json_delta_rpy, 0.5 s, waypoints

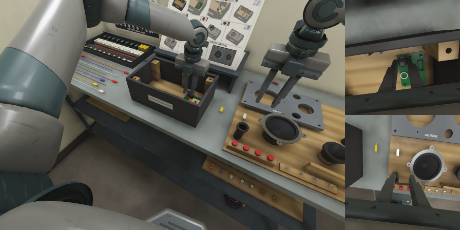R 564 -137 979, 0 0 -100, -17 -99 0, 36. L 667 142 848, 0 0 -100, -17 -99 0, 25. Base. Camera 129 26 1329, 60 22 -77, 34 -94 0

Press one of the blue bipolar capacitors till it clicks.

{"right": {"position": {"x": 0.0, "y": -0.1, "z": -0.1}}, "left": {"position": {"x": 0.0, "y": 0.1, "z": 14.3}, "rotation": {"roll": 0.0, "pitch": 0.1, "yaw": 0.0}}, "base": {"forward": -0.1, "left": 0.2, "turn_left": 0.0}}
